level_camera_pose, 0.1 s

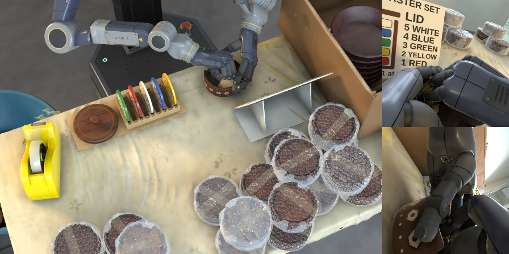R 90 1379 946, 43 73 -54, 87 -48 5, 0, tips 20 40 123, 26 49 125, 5 36 119, -10 44 55, -22 42 51. L 65 1368 986, -74 57 -36, -42 3 91, 96, tips 18 4 125, 30 -127 113, 3 -117 122, -12 -114 118, -28 -99 105. Camera 1408, -2 86 51, 100 2 0
R522845487543573446587452505000t500500500i500500500m500500500r500500500l500500500 L516842496426557464458503591096t500500500i500500500m500500500r500500500l500500500

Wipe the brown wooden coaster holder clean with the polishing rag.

R523844487547568443584447506000t499522490i493486494m499500500 L516843497425557466459500591095t497468501m501526504r500510503l500502501
